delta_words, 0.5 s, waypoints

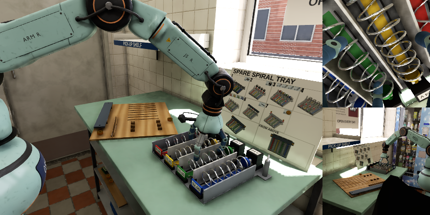R 145 386 620, -9 98 15, 53 -8 84, 108, tips 0 -55 148, 60 34 147, -51 34 147. Base. Camera 451, 0 35 94, 100 0 0

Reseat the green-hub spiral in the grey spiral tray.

R right 1 up 18 away 1 tipaway 0 close 17t500516499i500500500m509490500 B500500500
